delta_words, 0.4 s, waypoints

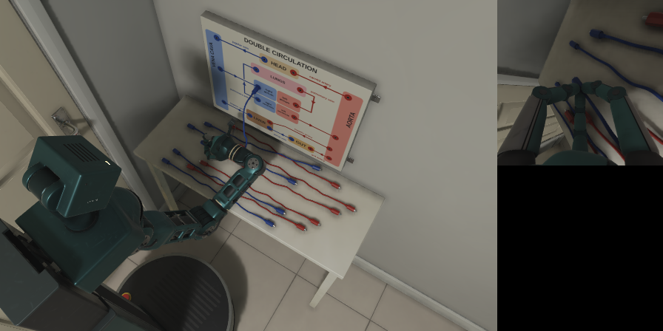R -174 1206 783, -60 62 51, 53 78 -33, 5, tips 0 -10 150, 10 6 151, -10 6 151. Base. Camera 1262, -2 87 50, 100 2 0

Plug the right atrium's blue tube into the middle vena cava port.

R left 6 up 4 near 1 tipaway 1 cw 2 tipright 3 close 5t500501500i495497497m506497497 B500500500
